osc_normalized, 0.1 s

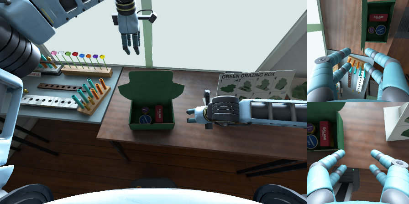R 389 -209 214, 41 0 -91, -2 -100 -1, 52, tips 19 -34 131, 19 34 131, -19 34 131, -19 -34 131. L 583 69 439, 18 1 -98, -98 0 -18, 28, tips 19 22 131, 19 -22 131, -19 -22 131, -19 22 131. Base. Head 0 54. Camera 115 -14 705, 59 1 -81, 0 -100 -1

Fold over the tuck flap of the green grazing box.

[0.019, 0.015, -0.005, -0.004, 0.005, 0.000, 0.07, 0.000, 0.000, 0.000, 0.000, 0.000, 0.000, 0.000, 0.000, 0.000, 0.000, 0.000, 0.000, 0.023, 0.018, -0.013, -0.004, 0.005, 0.000, 0.50, 0.000, 0.000, 0.000, 0.000, 0.000, 0.000, 0.000, 0.000, 0.000, 0.000, 0.000, 0.000, 0.006, 0.006, 0.002, 0.000, 0.000]
